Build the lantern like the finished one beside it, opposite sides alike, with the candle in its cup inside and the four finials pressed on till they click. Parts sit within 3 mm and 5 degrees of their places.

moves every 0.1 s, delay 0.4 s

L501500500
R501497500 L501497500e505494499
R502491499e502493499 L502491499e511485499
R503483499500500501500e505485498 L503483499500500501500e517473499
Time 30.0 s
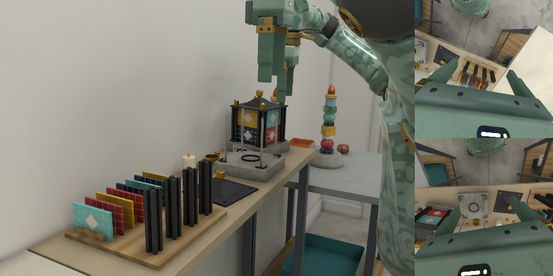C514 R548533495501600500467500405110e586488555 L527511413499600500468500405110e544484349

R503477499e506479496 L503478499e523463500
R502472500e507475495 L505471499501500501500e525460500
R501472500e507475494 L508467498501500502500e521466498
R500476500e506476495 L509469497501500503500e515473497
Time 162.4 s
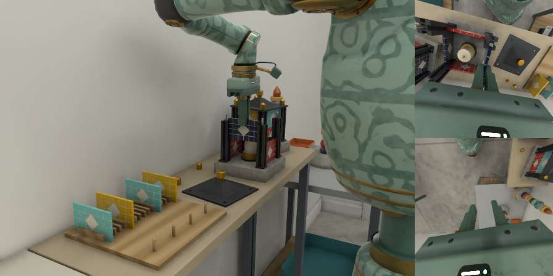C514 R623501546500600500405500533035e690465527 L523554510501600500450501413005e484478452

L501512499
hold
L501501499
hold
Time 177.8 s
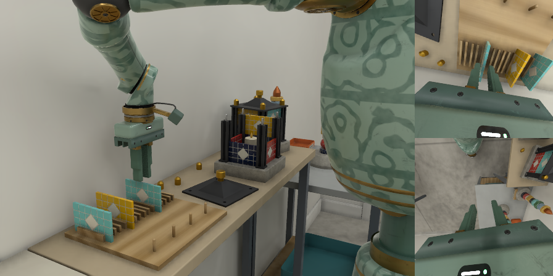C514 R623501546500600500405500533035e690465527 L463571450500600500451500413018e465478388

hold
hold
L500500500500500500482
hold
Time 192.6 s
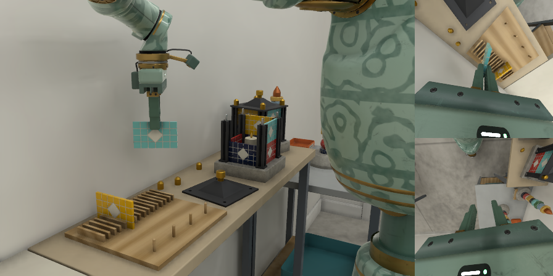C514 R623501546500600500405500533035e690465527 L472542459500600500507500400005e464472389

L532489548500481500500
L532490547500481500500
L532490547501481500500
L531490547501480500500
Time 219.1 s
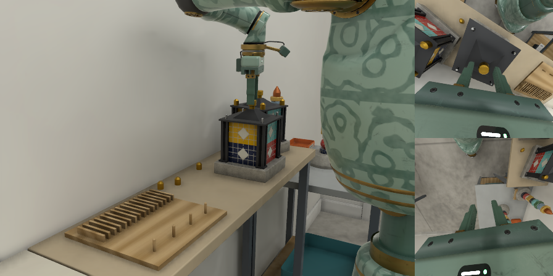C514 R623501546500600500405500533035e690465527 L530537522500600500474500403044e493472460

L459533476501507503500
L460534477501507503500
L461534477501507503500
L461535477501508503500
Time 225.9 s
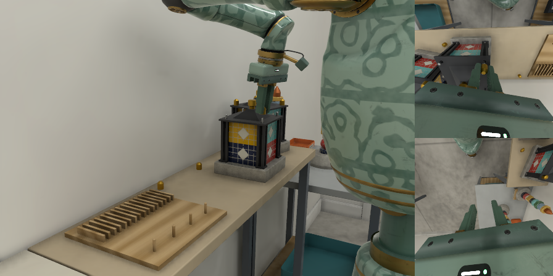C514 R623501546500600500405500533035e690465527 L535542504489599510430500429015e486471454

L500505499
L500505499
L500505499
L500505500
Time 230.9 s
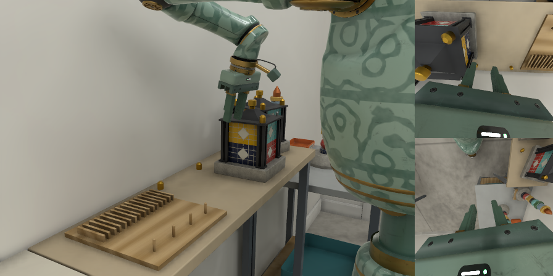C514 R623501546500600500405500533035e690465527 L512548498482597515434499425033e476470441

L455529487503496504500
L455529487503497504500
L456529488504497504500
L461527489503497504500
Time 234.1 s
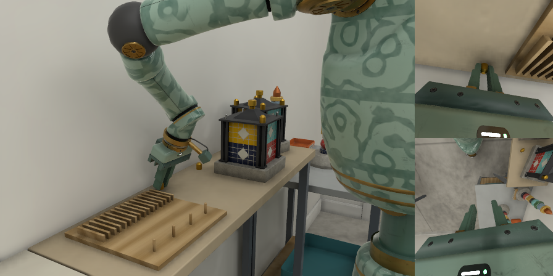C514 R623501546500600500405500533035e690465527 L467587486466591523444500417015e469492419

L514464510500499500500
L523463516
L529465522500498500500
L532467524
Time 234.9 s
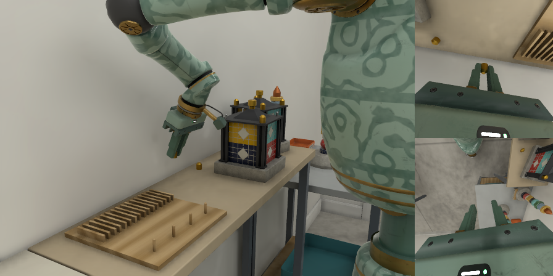C514 R623501546500600500405500533035e690465527 L477566494466591523446500416015e468482423

L534469525500498500500
L534469526
L532472524500498500500
L528475521e519492523
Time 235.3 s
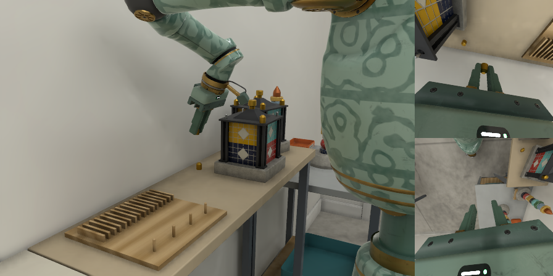C514 R623501546500600500405500533035e690465527 L492553504465591521448500415015e473476436

L520483515e514497516
L512494508e509500510
L506501504e505500505
hold
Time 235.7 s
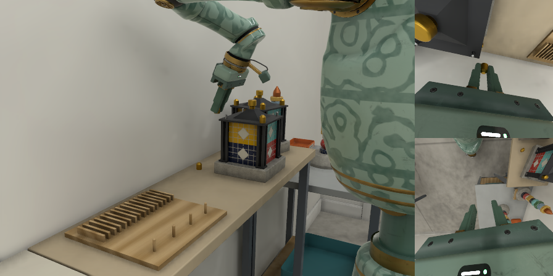C514 R623501546500600500405500533035e690465527 L505541514464591520450500413015e481469448

hold
hold
L500500499500499500500
hold
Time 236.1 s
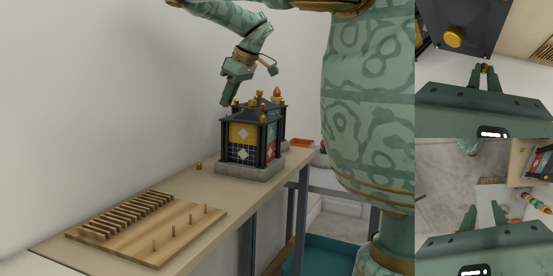C514 R623501546500600500405500533035e690465527 L510539518465591520450500413015e485468453

hold
hold
L500500500
L500502499
L501504499501500500500
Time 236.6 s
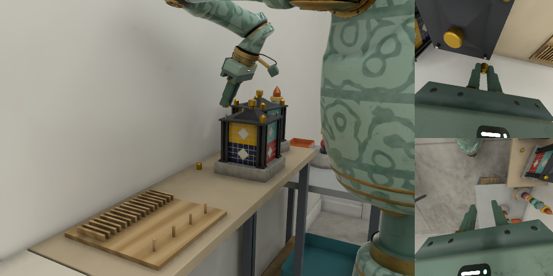C514 R623501546500600500405500533035e690465527 L510539518464591520451500413015e486468453

L501505499
L501505499
L500504499
L500504500
L500505500
L500505499
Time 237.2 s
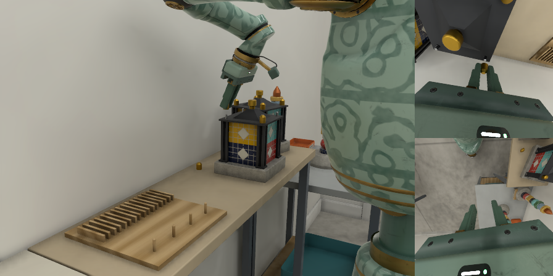C514 R623501546500600500405500533035e690465527 L510541518464591521451501413015e486469453

L500505499
L500505499
L501505500
L500505499
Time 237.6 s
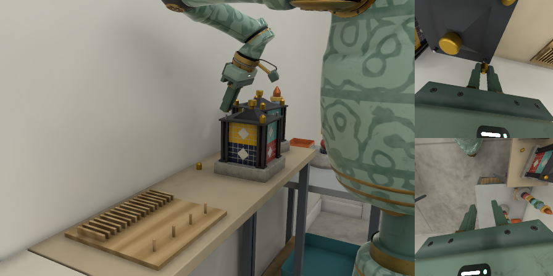C514 R623501546500600500405500533035e690465527 L510543518464591521451501413015e486471454

L500505499
L500504499
hold
hold
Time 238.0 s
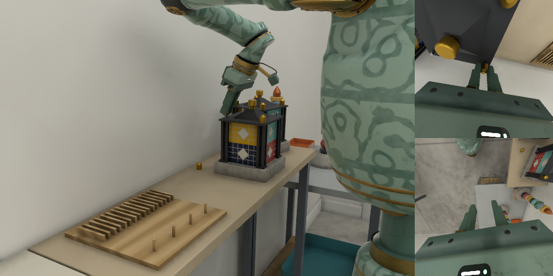C514 R623501546500600500405500533035e690465527 L511545518464591521451501413015e486472454

hold
L500503500
L500507499
L500510499
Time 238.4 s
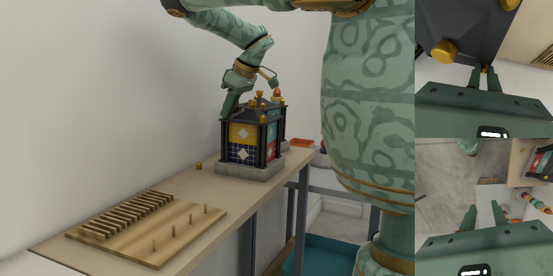C514 R623501546500600500405500533035e690465527 L511547518464591521451501413015e486473454

L500513499
L500513499
hold
hold
hold
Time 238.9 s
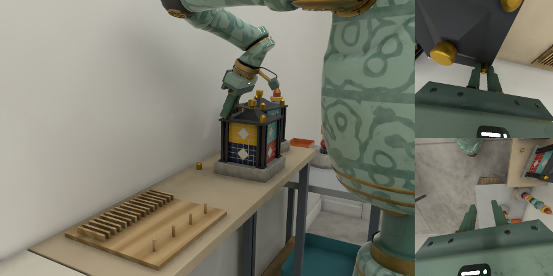C514 R623501546500600501405499533035e690465527 L511547518463591522451501413015e486474454

L500508499
L500504499
L500501499
L500498499
hold
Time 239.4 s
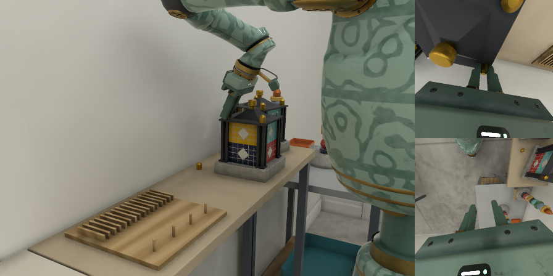C514 R623501546500600501405499533035e690465527 L511548518463590522451501413015e487474454

hold
hold
hold
L500497499
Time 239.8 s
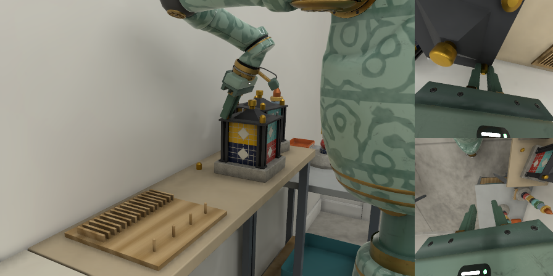C514 R623501546500600500405500533035e690465527 L511548518464591521451501413015e486474454

hold
hold
L500499499
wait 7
L500500499500500500518
hold
hold
L500499500
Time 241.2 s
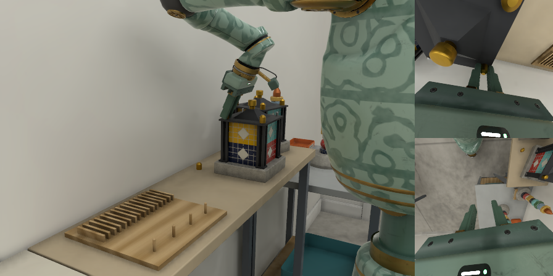C514 R623501546500600500405500533035e690465527 L511548518464591521451501413015e486474454

L500497500
L500490500
L497484500500501500500
L487486500498504497500
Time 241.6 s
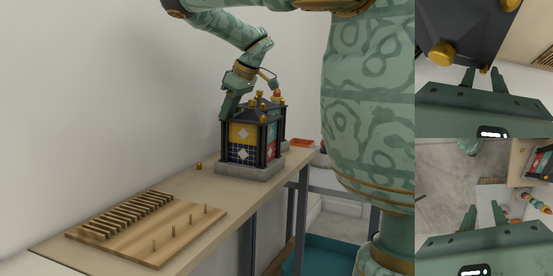C514 R623501546500600500405500533035e690465527 L510548518464591521451501413033e486474454

L474495501496507494540
L462509503494509492540
L457522503493510491540
L461533502494510492515
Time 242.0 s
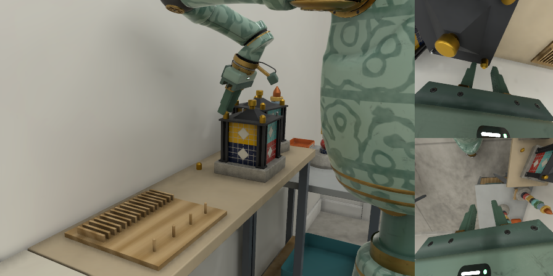C514 R623501546500600500405500533035e690465527 L510543518465591521450501413033e486471454

L469542502496508493500
L482549501498505496500
L493552499
L499549499500501500500
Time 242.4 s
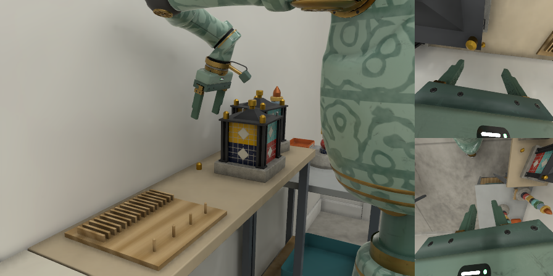C514 R623501546500600500405500533035e690465527 L494549519479596516439500421088e480473447

L501541499
L501528499
L501516500
L501506500
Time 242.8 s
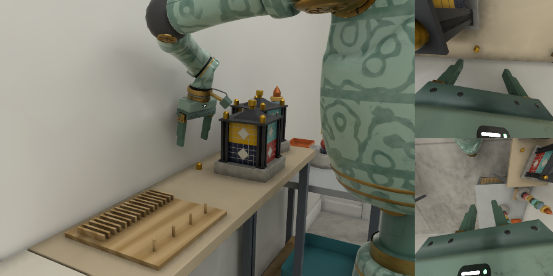C514 R623501546500600500405500533035e690465527 L487569519485598514434501425088e481486446

hold
hold
L500500500
hold
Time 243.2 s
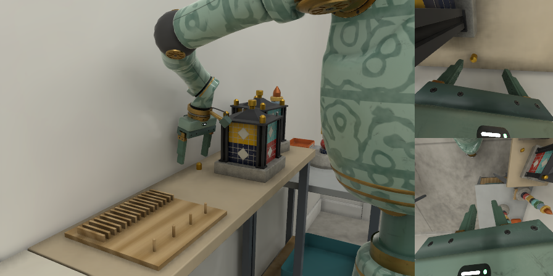C514 R623501546500600500405500533035e690465527 L487580519485598514434501425088e484494448

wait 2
L501499499500499500518
L500499497500497500500
L499500495500494501500
L499500494500491501500
L499500495500493500500
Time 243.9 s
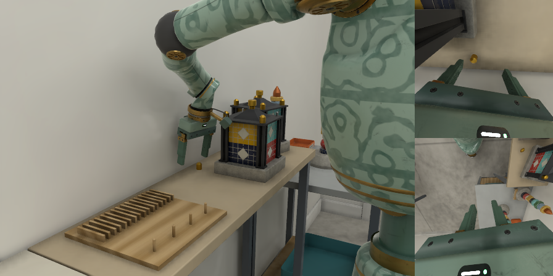C514 R623501546500600500405500533035e690465527 L487580519485598514434501425088e485494448

L500499496499495500500
hold
L500500499500499500500
L500504499
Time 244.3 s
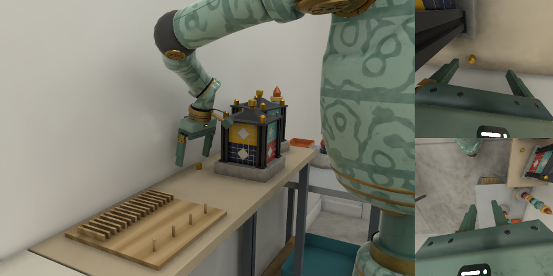C514 R623501546500600500405500533035e690465527 L487580518483598513440500420106e484494447

L500508499
L500513500
L500515500
L500514500
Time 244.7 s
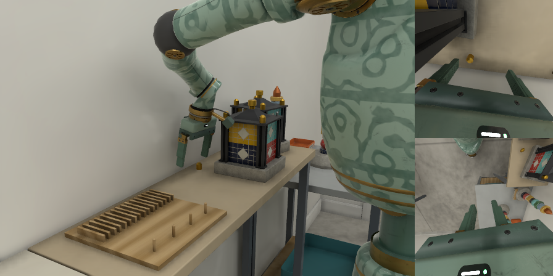C514 R623501546500600500405500533035e690465527 L487580517482598511444500417106e484494447

L500510499
hold
hold
L500500500
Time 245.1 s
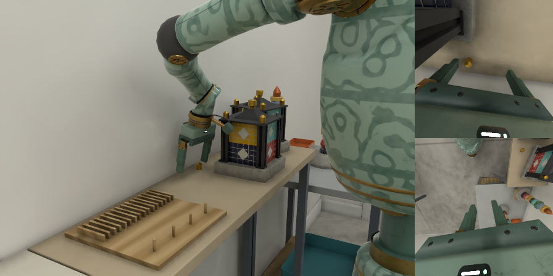C514 R623501546500600500405500533035e690465527 L487585517483598511444500417106e486497448

L500500500
L500500500500500500460
L501499500500500500460
L501499500500500500460
L500499499500500500460
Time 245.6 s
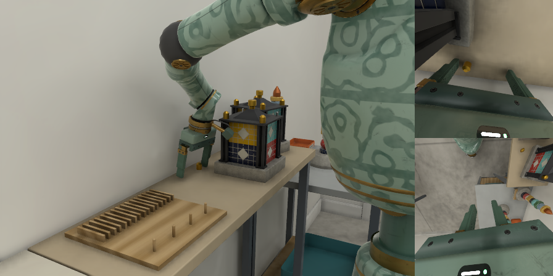C514 R623501546500600500405500533035e690465527 L487588517483598512444500417106e487499448

L500500499500500500460
L500500500500500500474
L500500500
hold
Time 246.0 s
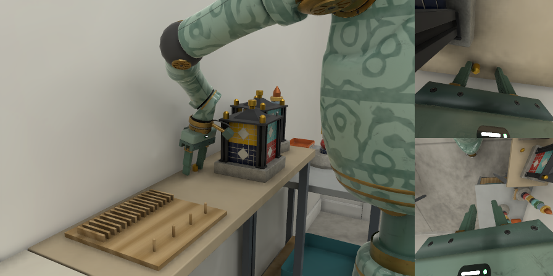C514 R623501546500600500405500533035e690465527 L487588517483598511444500417051e487499448

L500499499
L500492500
L500482500
L500469500
L499459500e487478494
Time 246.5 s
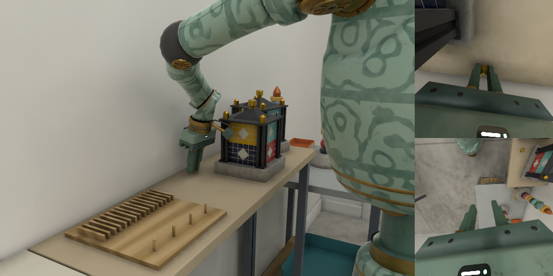C514 R623501546500600500405500533035e690465527 L487588517483598511444500417016e487499448

L500454500
L500453500
L500453500
L501453500
